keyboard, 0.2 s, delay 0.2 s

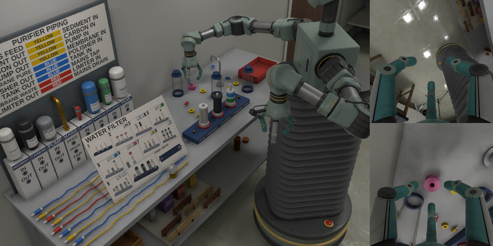R -35 1150 1929, 0 100 0, 68 0 -73, 59, tips 0 -38 147, 33 19 147, -32 19 146. L 268 895 1088, -1 100 0, -70 -1 72, 69, tips 0 43 147, 37 -21 147, -37 -21 147. Base. Camera 2017, -4 60 80, 100 6 0

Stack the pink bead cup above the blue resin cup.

R> d1 f14 s1
